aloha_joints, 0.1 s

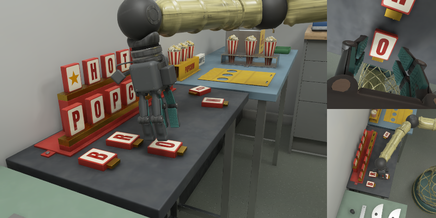R joints 84 -6 92 79 94 95 70, 621 332 59, -18 -5 -98, 27 -96 0, 61. Torso joints 604. Camera 254 782 320, 59 -73 -35, -78 -62 -2
[1.470, -0.103, 1.600, 1.377, 1.639, 1.651, 1.213, 0.55, 0.604]

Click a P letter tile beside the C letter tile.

[1.466, -0.101, 1.595, 1.379, 1.634, 1.646, 1.215, 0.55, 0.604]
